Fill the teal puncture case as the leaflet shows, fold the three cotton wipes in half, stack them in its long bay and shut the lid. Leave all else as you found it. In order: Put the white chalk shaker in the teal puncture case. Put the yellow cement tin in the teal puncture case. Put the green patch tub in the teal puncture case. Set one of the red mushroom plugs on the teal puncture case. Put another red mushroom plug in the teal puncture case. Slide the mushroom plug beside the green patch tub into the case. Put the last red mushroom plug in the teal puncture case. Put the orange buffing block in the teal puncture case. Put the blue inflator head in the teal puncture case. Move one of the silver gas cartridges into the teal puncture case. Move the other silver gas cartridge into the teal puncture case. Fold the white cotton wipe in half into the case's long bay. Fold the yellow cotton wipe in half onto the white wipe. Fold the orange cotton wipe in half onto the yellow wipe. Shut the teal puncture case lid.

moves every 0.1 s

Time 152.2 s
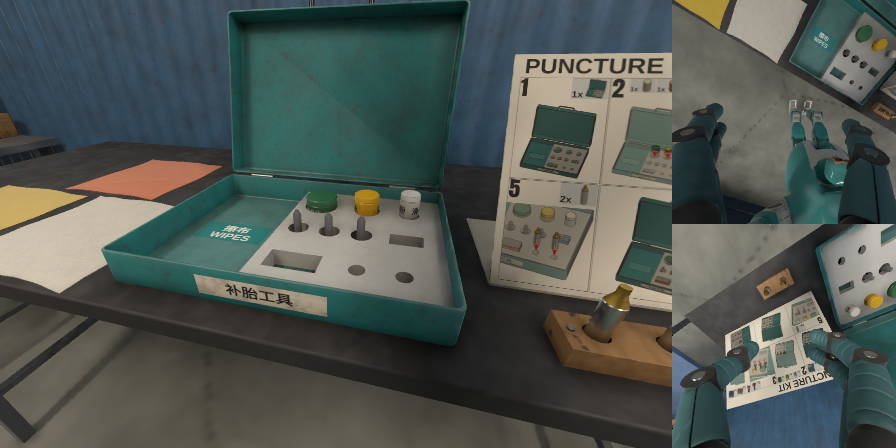C529 R567475298513598516422500562055t500463645i512535646m488536647e626434259 L425441304500600500598500521126t500575645i512426647m488426647e404416241 E489529

B502489511
B504484516
B505479521
B505475525
B506471529
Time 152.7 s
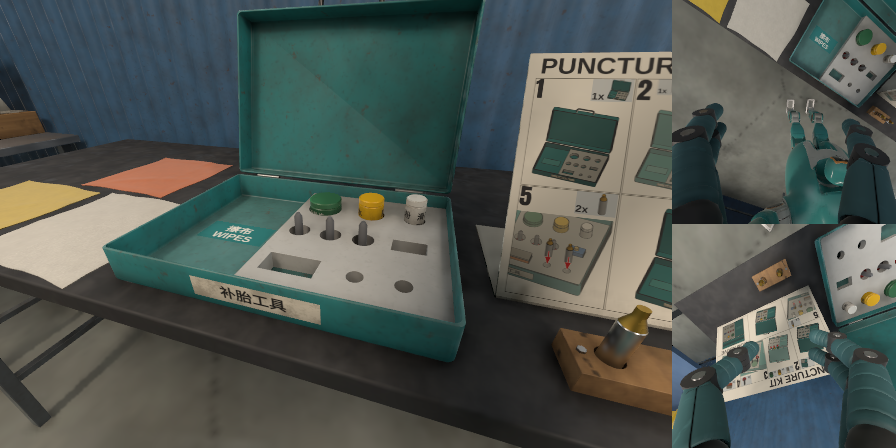C529 R567475298513598516422501562055t500463645i512535646m488536647e626434259 L425441304500600500598500521126t500575645i512426647m488426647e404416241 E489529

B507468532
B508466534
B508465536
B508465536
B508465536
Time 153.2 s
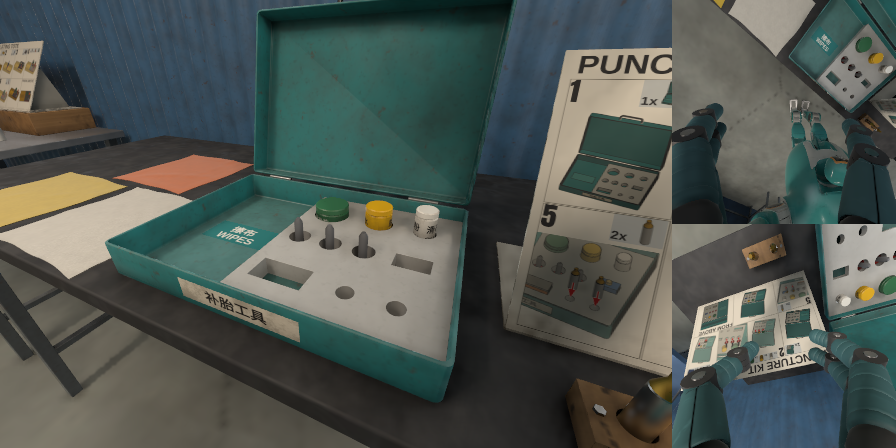C529 R567475298513598516422501562055t500463645i512535646m488536647e626434259 L426441304500600500598500521126t500575645i512426647m488426647e404416241 E489529

B508465535
B508468533
B507471530
B506474527
B505478522
